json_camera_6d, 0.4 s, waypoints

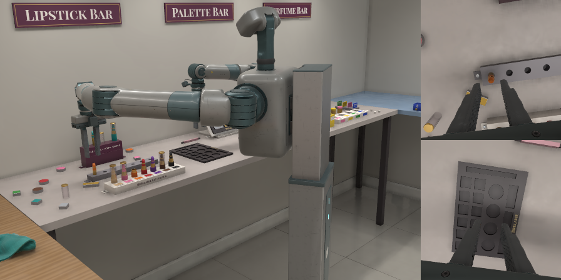R -52 -72 2124, 4 97 26, 75 -20 63, 36. L -483 55 1807, 4 97 26, 75 -20 64, 36. Base. Camera 622, -3 -96 -26
{"right": {"position": [-0.052, -0.072, 2.124], "rotation": [-0.662, -0.168, 0.731, 0.749, -0.197, 0.633], "gripper": 0.036}, "left": {"position": [-0.483, 0.055, 1.807], "rotation": [-0.664, -0.169, 0.728, 0.747, -0.198, 0.635], "gripper": 0.036}, "base": [0.000, 0.000, 0.000]}

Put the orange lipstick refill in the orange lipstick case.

{"right": {"position": [-0.052, -0.072, 2.124], "rotation": [-0.662, -0.169, 0.730, 0.749, -0.198, 0.633], "gripper": 0.036}, "left": {"position": [-0.480, 0.114, 1.823], "rotation": [-0.665, -0.169, 0.728, 0.746, -0.198, 0.636], "gripper": 0.036}, "base": [0.000, 0.000, 0.000]}
